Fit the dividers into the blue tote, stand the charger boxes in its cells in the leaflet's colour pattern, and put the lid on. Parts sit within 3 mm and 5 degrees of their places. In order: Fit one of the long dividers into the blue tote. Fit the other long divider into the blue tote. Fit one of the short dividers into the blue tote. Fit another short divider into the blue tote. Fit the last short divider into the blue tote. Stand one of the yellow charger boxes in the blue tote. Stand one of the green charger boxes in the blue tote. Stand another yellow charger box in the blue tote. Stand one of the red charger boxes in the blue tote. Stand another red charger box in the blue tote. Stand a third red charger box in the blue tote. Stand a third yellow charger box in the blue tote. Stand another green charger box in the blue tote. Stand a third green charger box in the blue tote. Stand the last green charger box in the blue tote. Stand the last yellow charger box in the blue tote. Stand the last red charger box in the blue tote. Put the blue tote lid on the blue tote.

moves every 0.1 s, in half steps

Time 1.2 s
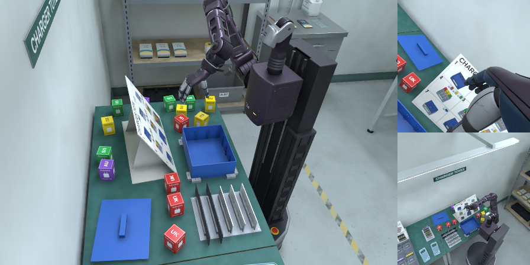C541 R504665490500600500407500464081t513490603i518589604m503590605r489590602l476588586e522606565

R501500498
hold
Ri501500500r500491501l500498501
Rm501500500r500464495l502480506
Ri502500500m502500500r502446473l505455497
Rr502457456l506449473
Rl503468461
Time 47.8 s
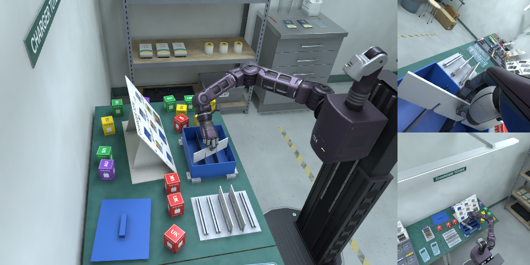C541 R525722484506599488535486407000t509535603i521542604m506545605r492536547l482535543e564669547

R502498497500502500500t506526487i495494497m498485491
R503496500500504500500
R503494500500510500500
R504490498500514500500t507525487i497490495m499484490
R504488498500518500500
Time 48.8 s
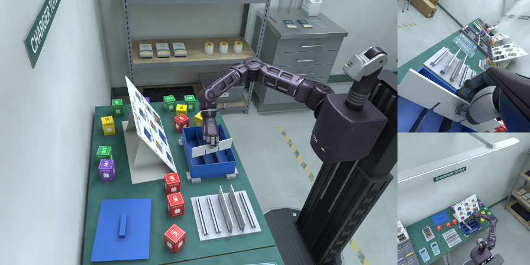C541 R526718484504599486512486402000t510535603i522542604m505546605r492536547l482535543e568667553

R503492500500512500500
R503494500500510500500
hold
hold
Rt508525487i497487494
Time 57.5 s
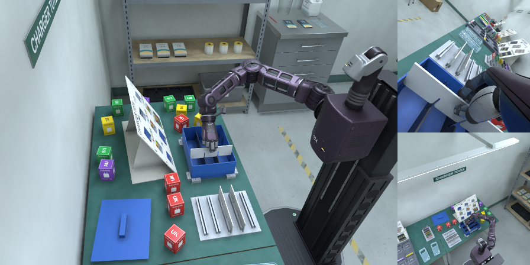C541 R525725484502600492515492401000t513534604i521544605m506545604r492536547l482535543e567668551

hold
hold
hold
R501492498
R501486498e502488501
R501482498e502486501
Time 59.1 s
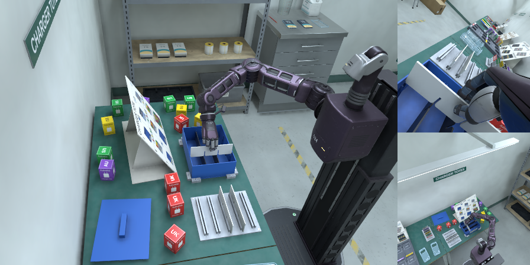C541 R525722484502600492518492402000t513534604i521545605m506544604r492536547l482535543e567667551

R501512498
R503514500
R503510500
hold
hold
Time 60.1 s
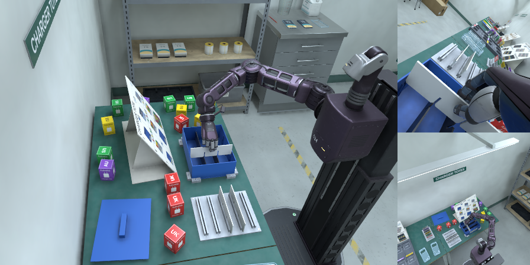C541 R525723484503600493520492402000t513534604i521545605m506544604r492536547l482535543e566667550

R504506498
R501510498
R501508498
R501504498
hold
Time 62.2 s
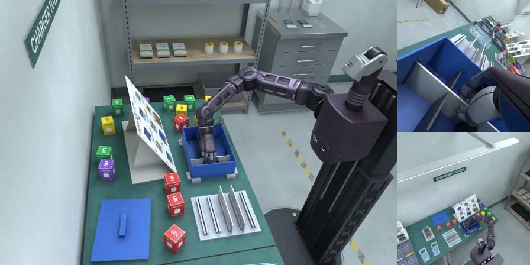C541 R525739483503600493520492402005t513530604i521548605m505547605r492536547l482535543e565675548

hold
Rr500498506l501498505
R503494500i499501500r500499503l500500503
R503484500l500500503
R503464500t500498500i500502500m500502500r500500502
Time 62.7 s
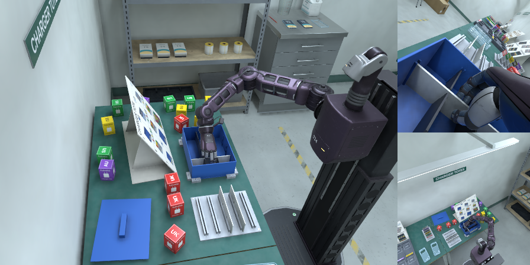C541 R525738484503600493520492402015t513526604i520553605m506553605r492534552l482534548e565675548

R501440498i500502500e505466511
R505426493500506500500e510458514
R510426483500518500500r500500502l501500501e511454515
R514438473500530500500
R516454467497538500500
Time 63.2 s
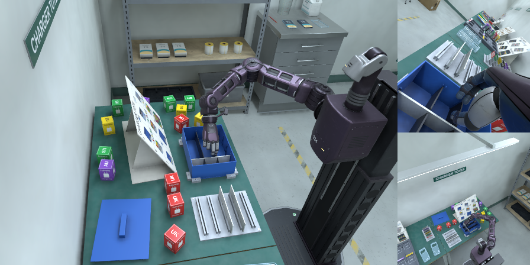C541 R526724482502600492513492401018t512524604i520555605m506555605r492534555l482533549e567665551

R517464466497540500500l500499501
R518470464497542500500
R520472462500542500500
R520472462500542500500
R518470464500542500500
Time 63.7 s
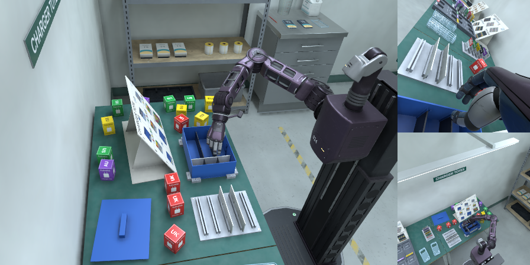C541 R530715472498600492474491404018t513524604i520555605m506555605r492534555l482533551e570653552

R518470464500542500500e503438475
R520474462498542499500e499458477
R519478460497542500500e494480481
R519482457499542502500e487492473
R519486452499544502500
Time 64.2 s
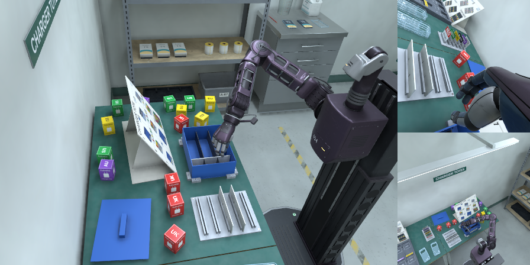C541 R534709464495600492445491417018t513524604i520555605m506555605r492534555l482533551e569644545

R521494446499544502500
R523502440499544502500
R526512433499542502500
R529522425499542502500e464510396
R531534419499542502500e468514376
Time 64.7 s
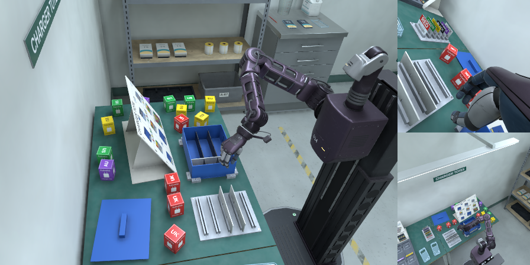C541 R540711448491599494417489445018t513524604i520555605m506555605r492534555l482533551e561645527

R533546413499542502500e477514360
R534550414499540502500e488522356
R533548420499536502500e502516364
R528546434499530502500e514510377
R519542450499522502500e516508408
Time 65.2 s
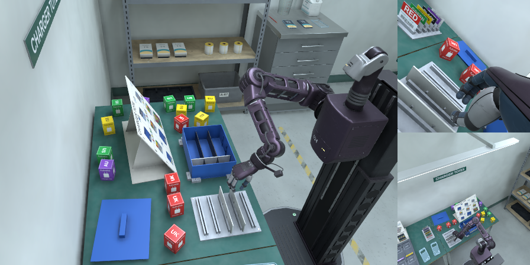C541 R547722428489599497404488475018t513524604i520555605m506555605r492534555l482533551e558649494

R513536468500514500500
R508526486500506500500
R502516497e495522497
hold
hold
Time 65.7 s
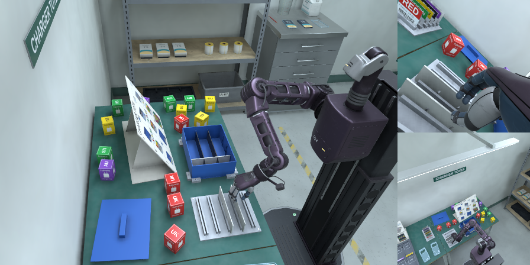C541 R548728424488599498403488481018t513524604i520555605m506555605r492534555l482533551e559654486

hold
R503500500
hold
R502508501
R500516500
R501528498e494532498
R503536500e493538500
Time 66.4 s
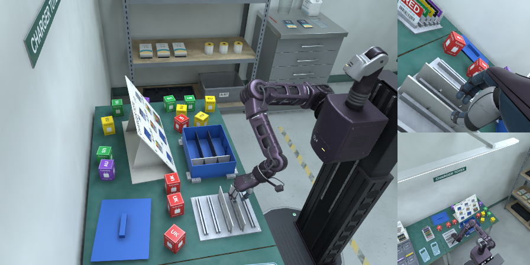C541 R548731424488599497403488481018t513524604i520555605m506555605r492534555l482533551e559656486

R502538501e494542498
R500532500t500504500i500496500m500496500e496536499
R501524498e496528502
R503514500i500495500m500496500
R503506500t500503500i500495500m500496500
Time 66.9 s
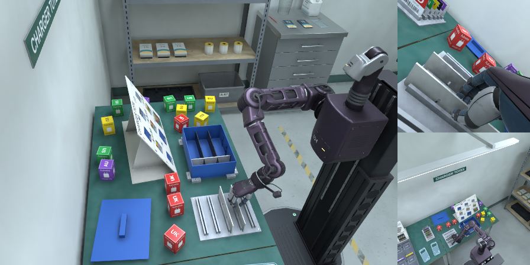C541 R548738424488599497403488481011t513527604i520551605m506551605r492534555l482533551e558664486

Rt500503500i500495500m500496500
Rt500503500i500495500m500496500
Rt500503500i500495500m500496500
Rt500503500i500495500m500496500
Rt500504500m500495500
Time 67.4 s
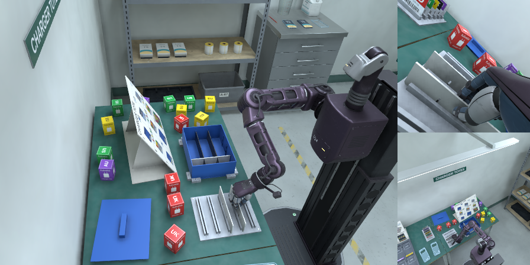C541 R548739424488599497403488481001t513531604i520545606m506545605r492534555l482533551e558664486

Rt500503499i499497499m500499499l500500499
Rt501510497i498495498m499497498r500500498l500500498
Rt502516493i498492496m499495496l501500498
R501494498t502517493i498492496m499494496r500500498l501500498
R503484500t502517493i497490496m499492496r500500498l501501498
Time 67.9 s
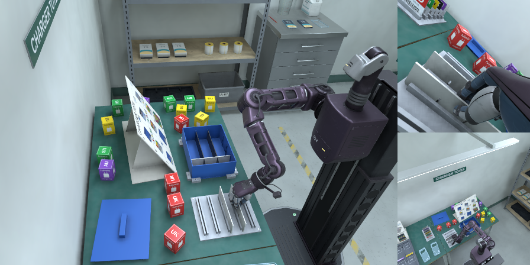C541 R548739424488599497403488481000t513533604i520543606m505544604r492534554l482533549e558664486

R502464501r500500498e504464501
R502440501r500500498l500500498e511434498
R495420504500496500500r500500498l500500498e515412510
R483408510500486500500e512410538
R465412522500476500500r500500498l500500498
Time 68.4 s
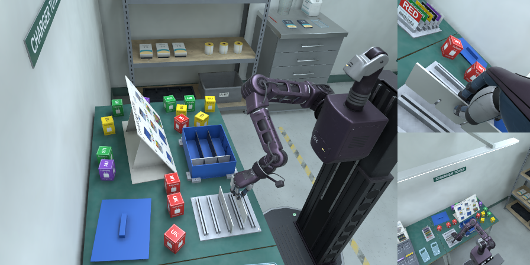C541 R547724425488599497403488477000t512533604i519543606m504544604r492534551l482533546e560649489

R452424532500466500500
R446440538500460500500r500500498l500501498e492486605
R445448539500458500500e495498607
R449458544500458500500
R457464550500458500500m501493497r500501499l500501499
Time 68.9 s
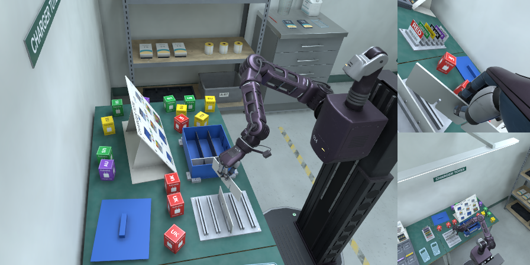C541 R534708435490599493416488447000t512533604i519543606m504544604r492534548l482534543e559643513

R465474556502458501500
R471482561502458501500
R477492567500458500500e522492575
R480496572500458500500t501516493r499501499e523498571
R485502576500458500500
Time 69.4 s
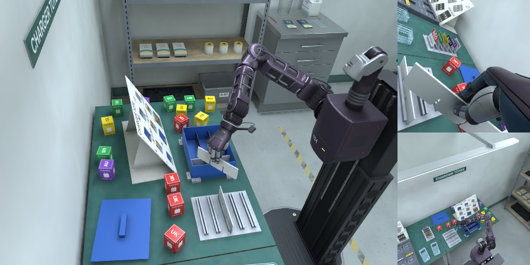C541 R527705451493599490440488421000t512533604i519543606m507544605r492535547l482535543e564641533

R489508578500458500500
R491512582500458500500
R492514583502456501500
R496516585502456501500
R497516584502456501500
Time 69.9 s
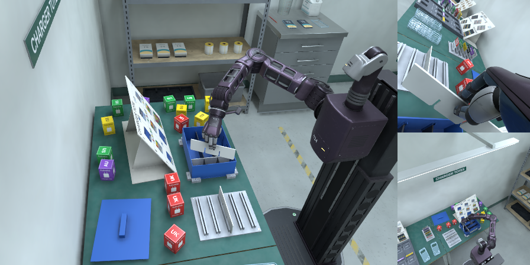C541 R524707469496599488469488406000t512533604i519543606m507544605r491536547l482535543e569656552

R497516584500456500500
R496514581500456500500e514534525
R494514577500458500500e508522513
R494514570502462501500
R497518559502468501500
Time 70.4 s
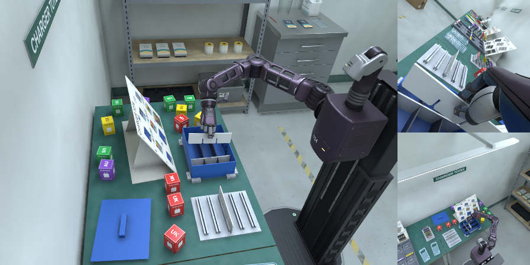C541 R523711492501599487507487401000t512533604i519543606m507544605r491536547l482535543e572665558

R499522543502476501500
R499526529503484500500
R499522512
R502514501
R502506497m498492495
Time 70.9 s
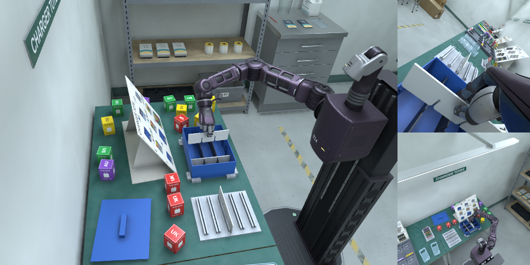C541 R522717498502599488519488403000t512533604i519543606m507544605r491536547l482535543e571669557

hold
hold
R504502498498504499500
R504504498497508498500
R504512498
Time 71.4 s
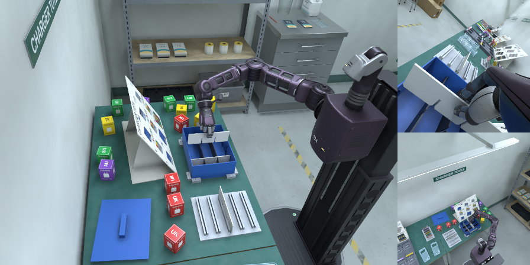C541 R522717498503599487517487402000t512533604i519543606m506543604r491536547l482535543e572669558

R501520498
R501524498
R501524498
R502520497
R502516497
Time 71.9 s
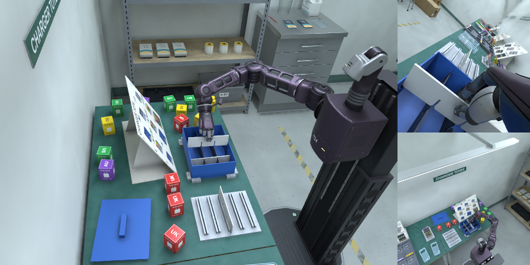C541 R522723498503599487515486402000t512533604i519543606m506543604r491536547l482535543e572672558

R501512498
R501508498
R503504500t503516493i499491496m499493496
hold
hold
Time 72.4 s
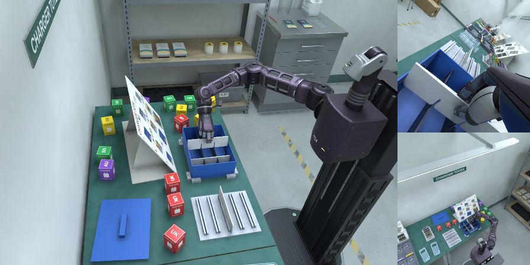C541 R522725498503599487515486402000t512533604i521542605m506543604r491536547l482535543e571673557

R506494499t503517494i497493497m499493497
R506488499
R504488501e499488502
R502492501499498502500
R501498498t502516493i498490496
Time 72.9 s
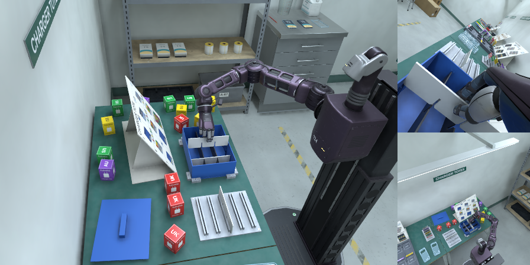C541 R522724498503599487515486402000t513533604i519544606m506544605r491536547l482535543e572671558

R501506498500498500500
R501510498
R501508498
R503504500
Ri498492496m498492495
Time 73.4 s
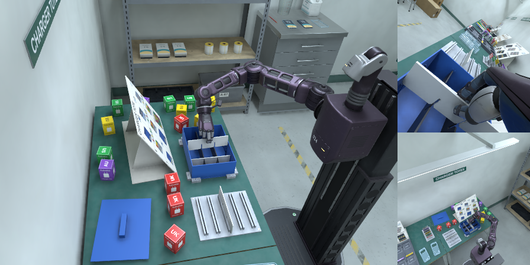C541 R522725498503599486517486402000t513533604i520543606m506544605r491536547l482535543e571672557

hold
R504500498
Ri497492497m501493496
R502496497
R501488498
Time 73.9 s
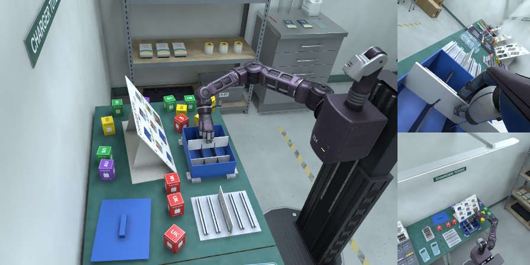C541 R522725498503599486517486402000t512533604i520543606m506544605r491536547l482535543e571672557

R501482498
R503482500
R503486500
hold
hold
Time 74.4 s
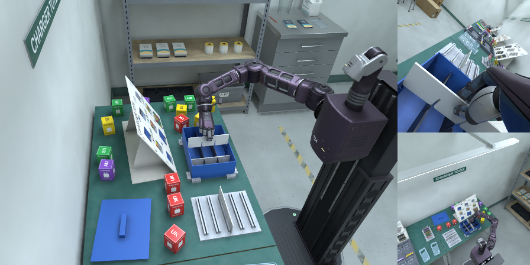C541 R522722498503599486516486402000t513533604i520543606m506544605r491536547l482535543e571671558

hold
R502500497503500502500
R502502497
R502506497503500502500
R502512497
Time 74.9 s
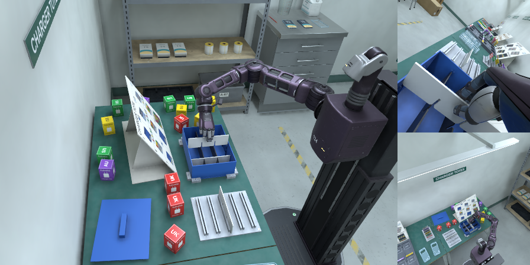C541 R522723498502599488517488402000t513533604i520543606m506544605r491536547l482535543e571671557

R502512497
R501510498
hold
R501502498
hold
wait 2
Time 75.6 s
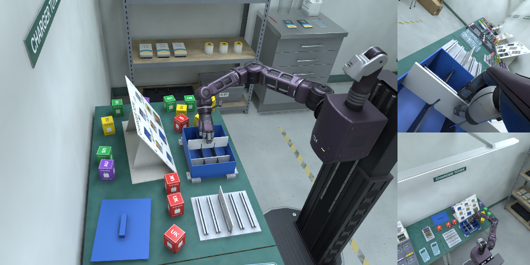C541 R522725498502599488517488402000t513533604i520543606m506544605r491536547l482535543e571672557

R503510500
R503522500
R503530500
R501532498
R501534498
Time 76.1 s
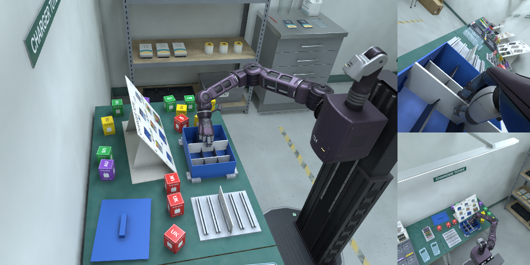C541 R522732498502599488517488402000t513533604i520543606m506544605r491536547l482535543e571675557

R501534498
R502530497
R502524497e496504495
R501516498t503516494i498491496m498492496
R503510500t502512496i498493498m498494497
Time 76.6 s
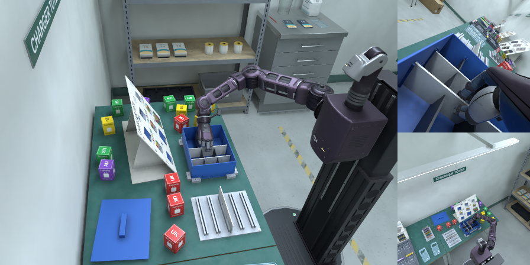C541 R522738498502599488517488402000t513533604i521543605m505544605r491536547l482535543e570677555

R503508500t501504499i499498499m500498499
R503506500t500499500i500501500m501501500
Rt500497500i501505501m501503500
Rt500496500i500506501m501505500
Rt500493499i501512499m500508500r500500503l500499503
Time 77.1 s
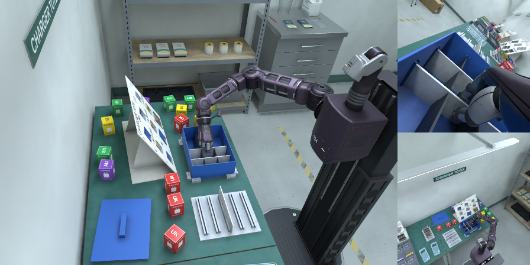C541 R522739498502599488517488402005t513529604i520545606m506548605r491536547l482535543e570678555

Rt500495500i500512499r500499503
Rt500498500i500506498r500498506l501498505
Rr500500503l500499502
R501492498r500500503
R501484498l500500501
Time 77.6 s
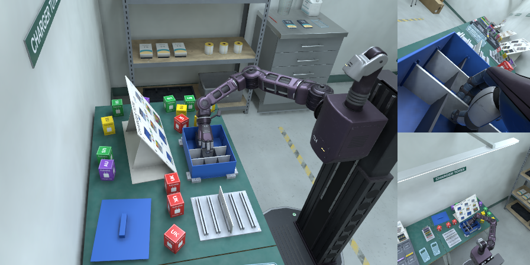C541 R522738498502599488517488402015t513525604i520554605m506553605r491535553l481533547e570678555

R501466498t500498500i500501500m499502500r500500502
R504444498
R504428491500506500500l501500501
R505426476500518500500r500500501l501500501
R505440462500528500500l501500501
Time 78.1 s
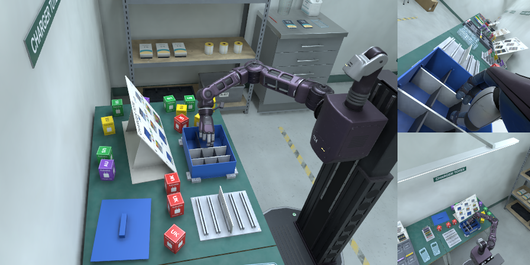C541 R523724495501599488509488401019t512523604i520555605m505555605r491535555l482533549e572672558

R505454452500536500500r500499501l500500501e509466509
R506468447498540499500l500500501e505466503
R507474446498542499500
R507474446500542500500
R506474447500540500500
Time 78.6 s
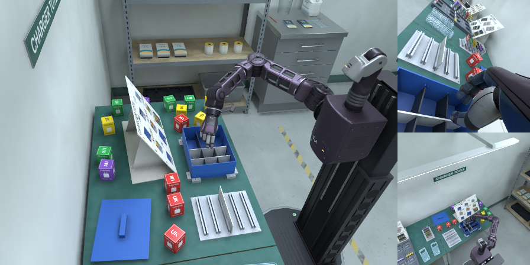C541 R523717483497599489475489404019t513523604i520555605m505555605r491534556l482533550e573664558

R507474446499542502500
R507476446500542500500
R508476444500542500500e486450468
R510480441500542500500e481464462
R511486437498542499500e479472458
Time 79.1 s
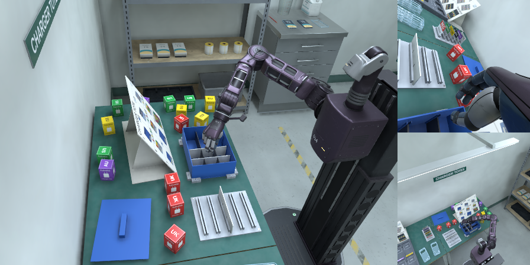C541 R525711469493599491443489419019t513523604i520555605m505555605r491534556l482533550e569652551

R513492433500542500500
R514498429499542502500
R518504424499542502500
R521512416497542500500
R525520410499542502500e462512394
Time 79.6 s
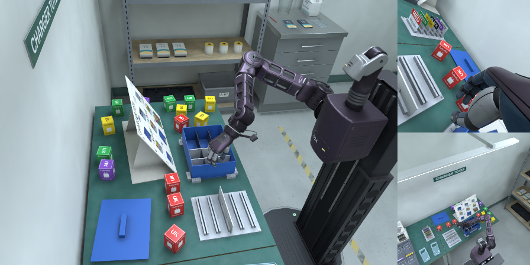C541 R528712451490599493418488444019t513523604i520555605m505555605r491534556l482533550e561651534

R529530405499542502500e467516378
R532538400500542500500e476514362
R534542401500538500500e487518360
R531538412500534500500e498524376
R526536430499528502500e507522394
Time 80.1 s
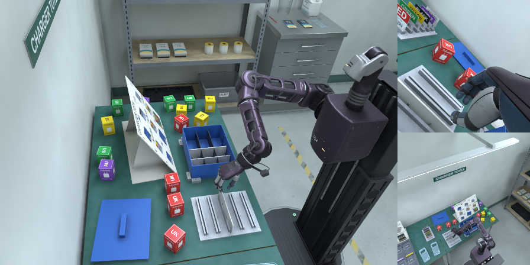C541 R535722428489599497404488473019t513523604i520555605m505555605r491534556l482533550e556655502

R520534448499522502500e512512415
R514530466500512500500e512502442
R508524486500506500500e509498467
R502516497e505496486
hold
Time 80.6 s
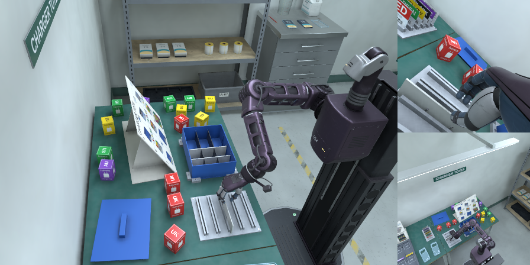C541 R537728422488599498403488481019t513523604i520555605m505555605r491534556l482533550e558656488

hold
hold
R503506500
R503516500
R503528500
R503536500
